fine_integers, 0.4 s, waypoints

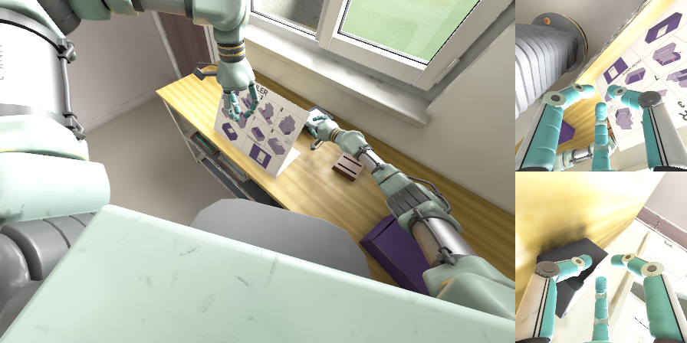R 738 -68 82, 70 59 -41, 31 26 91, 31, tips 0 -23 146, 21 12 146, -20 12 146. L 476 175 307, -7 -5 -100, 72 69 -9, 21, tips 0 19 147, 16 -9 147, -16 -9 146. Base. Head 15 59. Camera 92 18 660, 49 13 -86, 26 -97 0
73824,-6824,8164,9743,20928,13563,3118,0,-2325,14648,2071,1207,14635,-2034,1189,14618,47600,17456,30683,-12182,-28444,1172,2122,0,1856,14670,1606,-929,14662,-1623,-932,14635,0,0,0,2615,10317

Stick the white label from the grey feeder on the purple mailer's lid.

73829,-6801,8163,9745,20926,13562,1703,0,-1453,14646,1395,859,14636,-1594,901,14619,47626,17484,30664,-12183,-28446,1163,2088,0,1863,14669,1616,-929,14658,-1636,-931,14631,2,5,3,2595,10319
